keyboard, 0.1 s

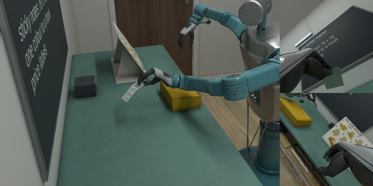R 245 625 1815, 0 100 0, -93 0 -36, 31, tips 15 24 125, 21 70 125, 4 70 125. L -35 602 1283, -93 37 -5, 35 91 20, 0, tips 14 -39 124, 21 -49 125, 4 -54 125. Base. Camera 1582, -3 46 89, 100 6 0

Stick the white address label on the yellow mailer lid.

B -17 -8 2.5
